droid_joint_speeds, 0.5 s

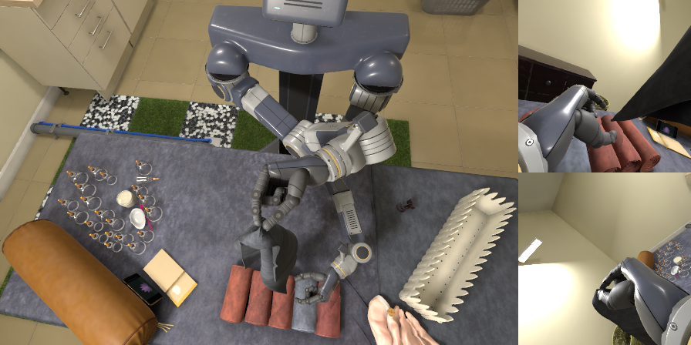R joints -54 90 9 54 -107 -94 127, 556 -19 713, 97 -26 -3, -26 -97 0, 0, tips 15 41 123, 16 56 125, 7 45 63, -10 43 56, -22 42 51. L joints -20 33 53 56 64 -64 -38, 638 77 150, 20 -92 -35, -95 -9 -31, 33, tips 15 -14 124, 15 -80 125, 6 -44 74, -10 -40 67, -21 -39 60. Torso joints 479. Camera 653 18 1135, -38 -13 -92, -16 99 -7

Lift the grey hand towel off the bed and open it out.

[-0.01, 0.08, 0.02, -0.07, -0.03, 0.00, 0.00, 1.00, 0.000, 0.000, 0.000, 0.000, 0.000, 0.000, 0.000, 0.000, 0.000, 0.000, 0.000, 0.000, 0.000, 0.000, 0.000, -0.01, 0.06, 0.07, -0.22, 0.28, -0.05, -0.45, 0.65, 0.000, 0.000, 0.000, 0.000, 0.000, 0.000, 0.000, 0.000, 0.000, 0.000, 0.000, 0.000, 0.000, 0.000, 0.000, 0.003]
